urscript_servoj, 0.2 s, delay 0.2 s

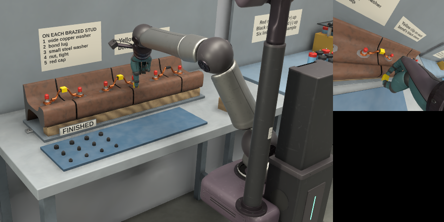R joints -72 32 -74 85 9 54 37, 571 123 951, 0 0 -100, 86 -51 0, 7, tips 15 31 124, 15 61 126, 7 45 64, -10 41 58, -21 40 53. Torso joints 472. Base. Camera -711 1003 1539, 71 -57 -41, -61 -79 4
servoj([-1.2615, 0.5506, -1.2871, 1.4916, 0.1599, 0.9413, 0.6481])
rq_move(236)
set_thumb([0.015, 0.031, 0.124])
set_index([0.015, 0.061, 0.126])
set_middle([0.007, 0.045, 0.064])
set_ring([-0.010, 0.041, 0.058])
set_little([-0.021, 0.040, 0.053])
set_torso([0.472])
set_base([0.000, 0.000, 0.0000])

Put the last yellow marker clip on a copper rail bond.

servoj([-0.9998, 0.6935, -1.3102, 1.3049, 0.2329, 1.1188, 0.7778])
rq_move(255)
set_thumb([0.016, 0.040, 0.122])
set_index([0.017, 0.052, 0.123])
set_ring([-0.010, 0.042, 0.057])
